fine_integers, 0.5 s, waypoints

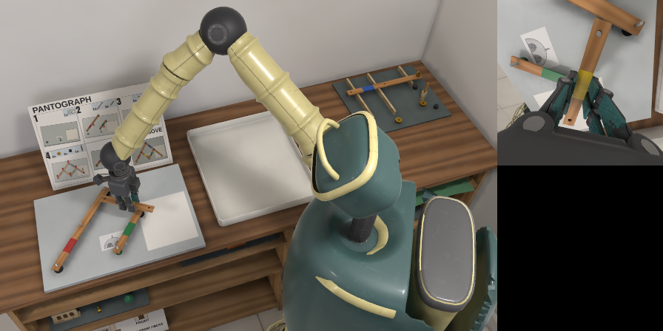R 735 -197 100, 0 0 -100, 1 -100 0, 21. Base. Camera 137 654 1497, 15 -61 -78, -97 -25 1
73499,-19652,9954,31393,167,-14,2090,0,0,0

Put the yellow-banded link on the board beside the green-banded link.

77553,-12012,8923,31159,-4315,49,992,3,0,1
